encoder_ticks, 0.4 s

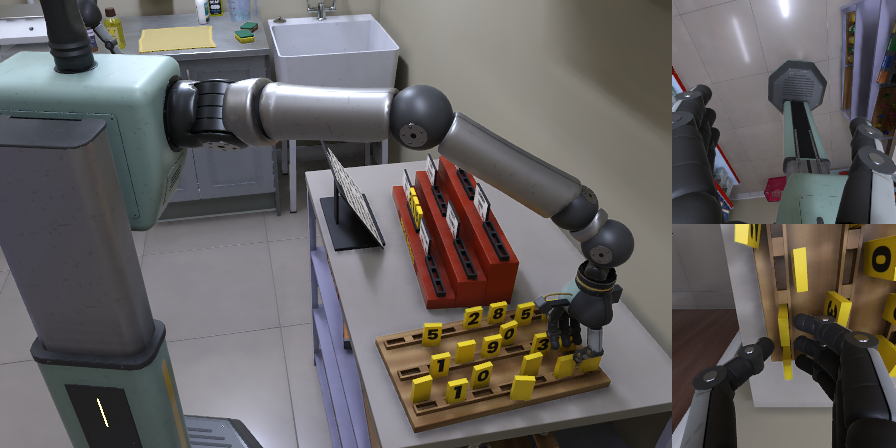R joints 49 110 -129 47 -20 54 41, -77 -877 102, 0 0 -100, 94 34 0, 19, tips 0 -19 145, 23 18 147, 0 18 147, -23 18 147. L joints 156 33 -116 121 -75 53 -97, 381 150 433, 0 0 -100, 0 -100 0, 126, tips 0 76 145, 23 -74 147, 0 -74 147, -23 -74 147. Torso joints 795. Base. Camera -849 -524 890, 82 8 -57, 9 -100 0
2601,3303,582,2588,1826,2666,2516,19,0,-19,145,23,18,147,0,18,147,-23,18,147,3823,2429,732,3429,1200,2649,941,126,0,76,145,23,-74,147,0,-74,147,-23,-74,147,795,0,0,2048

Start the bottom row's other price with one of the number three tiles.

2661,3287,520,2576,1841,2660,2520,18,0,-18,145,23,18,147,0,18,147,-23,18,147,3823,2428,732,3429,1200,2649,942,126,0,76,145,23,-74,147,0,-74,147,-23,-74,147,795,0,0,2048
